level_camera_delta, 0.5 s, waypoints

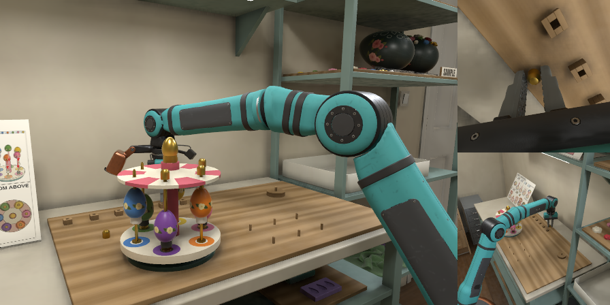R -193 292 982, 0 100 0, 20 0 -98, 19. Base. Camera 318, 0 16 99, 100 -1 0

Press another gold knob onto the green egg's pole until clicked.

R500472492498505500481 B500500500
